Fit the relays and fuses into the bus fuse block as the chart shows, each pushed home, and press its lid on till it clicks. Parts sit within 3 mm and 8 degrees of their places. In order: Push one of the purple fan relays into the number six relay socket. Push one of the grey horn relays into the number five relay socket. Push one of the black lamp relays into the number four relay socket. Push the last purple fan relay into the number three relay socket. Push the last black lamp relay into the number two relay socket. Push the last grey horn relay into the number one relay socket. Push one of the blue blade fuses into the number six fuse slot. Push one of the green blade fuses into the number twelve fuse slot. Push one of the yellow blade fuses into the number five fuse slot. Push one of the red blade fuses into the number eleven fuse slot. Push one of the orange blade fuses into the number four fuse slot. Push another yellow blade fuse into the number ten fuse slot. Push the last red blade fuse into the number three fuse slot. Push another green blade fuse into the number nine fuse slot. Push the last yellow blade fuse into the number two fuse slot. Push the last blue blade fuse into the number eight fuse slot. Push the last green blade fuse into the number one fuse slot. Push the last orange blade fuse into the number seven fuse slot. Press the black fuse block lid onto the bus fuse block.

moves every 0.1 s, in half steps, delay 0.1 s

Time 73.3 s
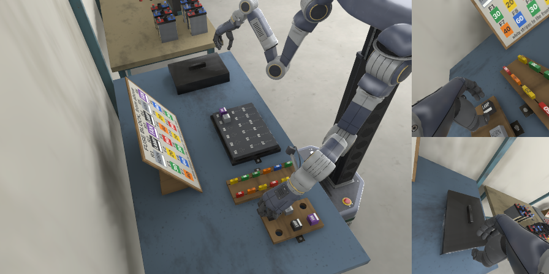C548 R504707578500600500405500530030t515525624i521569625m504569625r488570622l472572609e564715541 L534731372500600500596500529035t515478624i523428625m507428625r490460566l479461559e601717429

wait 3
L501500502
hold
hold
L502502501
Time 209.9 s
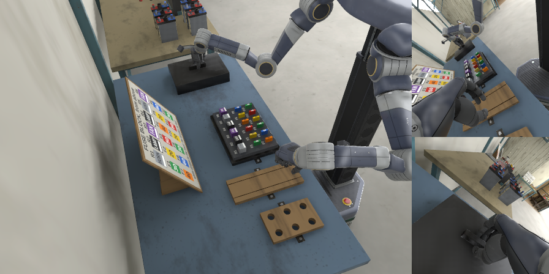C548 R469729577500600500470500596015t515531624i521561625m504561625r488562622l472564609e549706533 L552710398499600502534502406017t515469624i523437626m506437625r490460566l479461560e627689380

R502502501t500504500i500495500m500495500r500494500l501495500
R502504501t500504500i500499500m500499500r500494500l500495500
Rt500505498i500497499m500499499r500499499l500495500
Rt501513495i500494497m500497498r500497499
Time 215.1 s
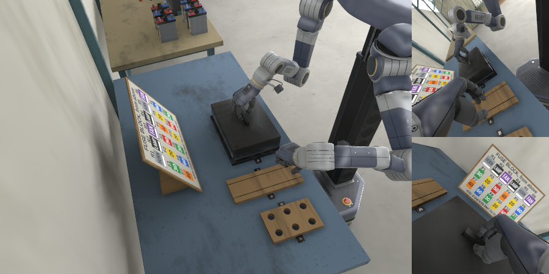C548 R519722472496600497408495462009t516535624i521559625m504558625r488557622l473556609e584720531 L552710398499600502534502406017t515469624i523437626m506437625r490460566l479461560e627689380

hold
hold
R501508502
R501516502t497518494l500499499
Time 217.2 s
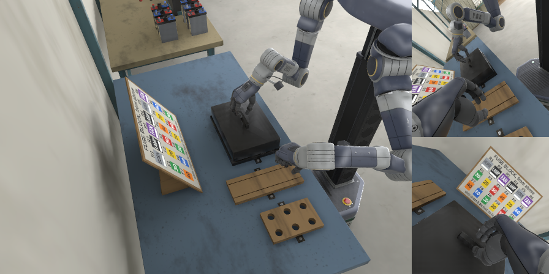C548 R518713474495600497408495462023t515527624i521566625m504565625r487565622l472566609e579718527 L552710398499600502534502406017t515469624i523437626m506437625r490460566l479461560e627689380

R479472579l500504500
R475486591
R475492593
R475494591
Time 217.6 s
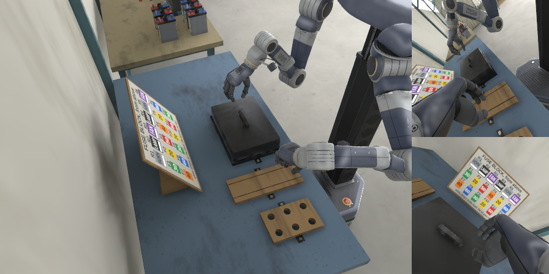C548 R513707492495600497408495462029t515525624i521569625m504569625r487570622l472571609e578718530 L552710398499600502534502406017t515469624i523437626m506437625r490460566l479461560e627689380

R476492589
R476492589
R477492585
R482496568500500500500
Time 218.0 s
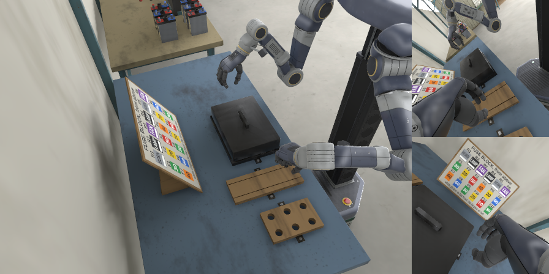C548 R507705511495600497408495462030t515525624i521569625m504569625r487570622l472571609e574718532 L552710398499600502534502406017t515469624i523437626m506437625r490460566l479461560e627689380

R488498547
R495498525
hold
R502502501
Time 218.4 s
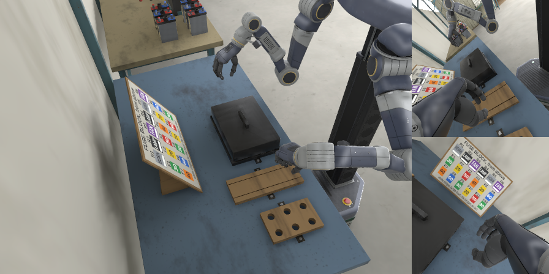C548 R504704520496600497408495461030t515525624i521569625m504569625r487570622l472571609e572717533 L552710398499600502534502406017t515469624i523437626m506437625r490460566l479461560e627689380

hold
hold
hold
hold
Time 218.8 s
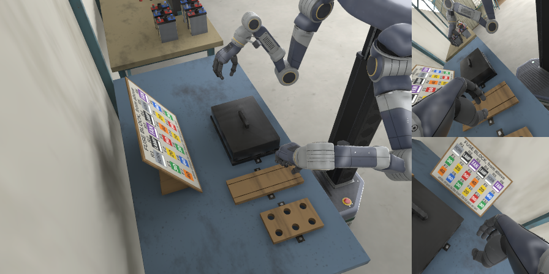C548 R504704519496600497408495462030t515525624i521569625m504569625r487570622l472571609e572717533 L552710398499600502534502406017t515469624i523437626m506437625r490460566l479461560e627689380

hold
hold
hold
hold
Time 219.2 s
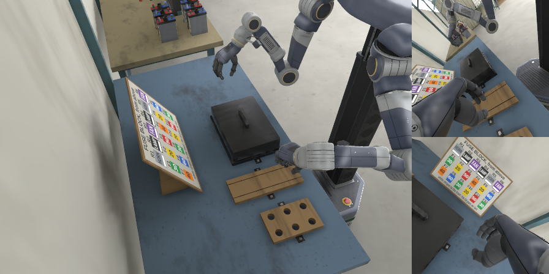C548 R505704519496600497408495462030t515525624i521569625m504569625r487570622l472571609e572717533 L552710398499600502534502406017t515469624i523437626m506437625r490460566l479461560e627689380

done
